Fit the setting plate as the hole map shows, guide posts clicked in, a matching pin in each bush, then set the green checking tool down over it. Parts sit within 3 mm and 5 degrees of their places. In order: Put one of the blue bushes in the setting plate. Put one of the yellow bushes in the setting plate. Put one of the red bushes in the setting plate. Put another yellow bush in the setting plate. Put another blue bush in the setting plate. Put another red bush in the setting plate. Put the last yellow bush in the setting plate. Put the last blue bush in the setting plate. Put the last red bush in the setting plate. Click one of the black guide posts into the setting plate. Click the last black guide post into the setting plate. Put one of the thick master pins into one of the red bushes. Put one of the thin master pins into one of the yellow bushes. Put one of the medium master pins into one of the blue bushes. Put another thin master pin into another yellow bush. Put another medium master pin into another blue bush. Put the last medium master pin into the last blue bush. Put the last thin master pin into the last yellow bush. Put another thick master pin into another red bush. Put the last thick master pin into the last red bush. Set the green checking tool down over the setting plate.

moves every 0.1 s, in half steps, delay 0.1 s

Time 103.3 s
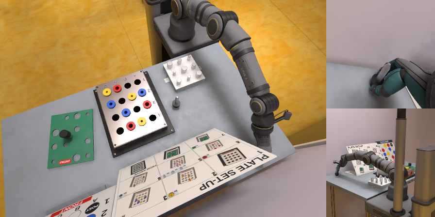C569 R593661268533594488484493402028t513519604i518560605m504560605e551607372

R495472503t501518495
R487456521i500487497
R471444549500502500500t500512498i500491499m501496499
R452446581
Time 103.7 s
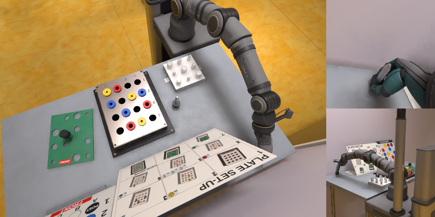C569 R592657269533594488484493402028t513519604i518560605m503560605e551605373

R434456604500504500500t501515497i499490498m501495499
R419470616500506500500t501518496i499489497
R408478617502506501500t502520494i500488496m500494498
R400482612502506501500t502519495
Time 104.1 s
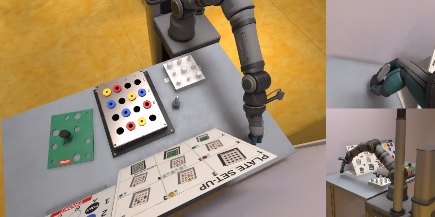C569 R582651285533594486481492402028t512519604i518560605m504560605e548584385

R390484603502506501500
R381484591502508501500i499488497
R371484577502508501500
R364484560502508501500
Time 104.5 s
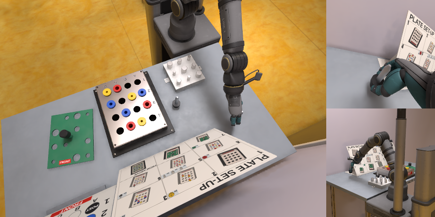C569 R566648301532594485478492403028t512519604i518560605m503560605e540570399

R359484544502508501500
R355482525502508501500
R351482510502510501500
R351482497
